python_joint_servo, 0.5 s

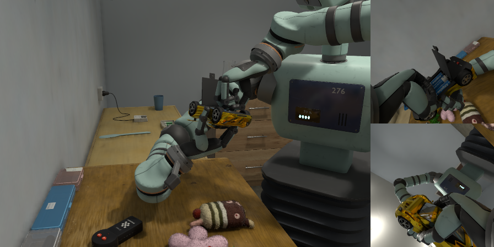R joints 52 36 -37 75 -39 121 -104, 459 -118 235, -8 30 95, -84 49 -22, 55, tips 11 4 104, 16 72 105, 1 72 105. L joints 125 37 -81 107 -129 76 -125, 449 -107 238, 16 -8 -98, -84 51 -18, 0, tips 14 -33 89, 16 -41 90, 6 -38 53. Torso joints 232. Camera 1019 190 397, -78 -56 -27, -58 81 0
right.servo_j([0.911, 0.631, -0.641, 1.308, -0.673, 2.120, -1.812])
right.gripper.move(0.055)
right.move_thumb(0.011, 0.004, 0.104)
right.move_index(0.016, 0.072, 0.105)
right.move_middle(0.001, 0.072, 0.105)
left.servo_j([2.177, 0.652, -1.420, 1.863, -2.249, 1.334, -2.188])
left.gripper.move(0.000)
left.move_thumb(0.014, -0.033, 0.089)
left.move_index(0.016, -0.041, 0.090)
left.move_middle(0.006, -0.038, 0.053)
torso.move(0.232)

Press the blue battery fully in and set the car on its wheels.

right.servo_j([0.913, 0.632, -0.638, 1.320, -0.656, 2.100, -1.798])
right.gripper.move(0.040)
right.move_thumb(0.016, 0.056, 0.088)
right.move_index(0.017, 0.036, 0.095)
right.move_middle(0.002, 0.050, 0.099)
left.servo_j([2.209, 0.672, -1.389, 1.835, -2.187, 1.343, -2.234])
left.move_thumb(0.016, -0.040, 0.086)
left.move_index(0.018, -0.035, 0.087)
